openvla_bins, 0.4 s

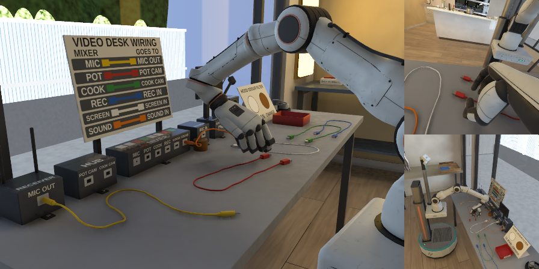R 181 53 1162, 32 82 48, 65 18 -74, 13, tips 24 43 155, 24 91 156, 9 62 106, -14 57 93, -30 56 84. Base. Camera 372, 0 -97 -25

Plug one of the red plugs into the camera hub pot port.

134 131 132 128 128 128 23 128 128 128 128 128 128 128 128 128 128 128 128 128 128 128 128 128 128
